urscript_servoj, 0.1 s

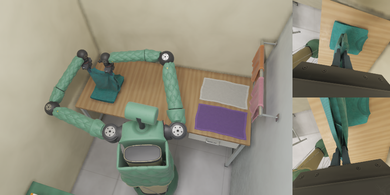R joints 117 -1 -99 86 -62 83 7, 658 302 1206, 0 0 -100, 97 -25 0, 7. L joints 101 69 -82 102 98 -107 -71, 712 506 1208, 0 0 -100, 97 -26 0, 8. Torso joints 668. Base. Camera -565 -146 2698, 54 8 -84, -1 -100 -10
servoj([2.0504, -0.0190, -1.7292, 1.4960, -1.0852, 1.4549, 0.1283]) # right
rq_move(239) # right
servoj([1.7710, 1.2124, -1.4236, 1.7855, 1.7099, -1.8752, -1.2312]) # left
rq_move(237) # left
set_torso([0.668])
set_base([0.000, 0.000, 0.0000])

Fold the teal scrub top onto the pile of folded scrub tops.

servoj([2.0492, -0.0191, -1.7294, 1.4940, -1.0852, 1.4553, 0.1262]) # right
rq_move(243) # right
servoj([1.7705, 1.2110, -1.4243, 1.7832, 1.7094, -1.8757, -1.2315]) # left
rq_move(244) # left
set_base([0.000, 0.000, 0.0001])
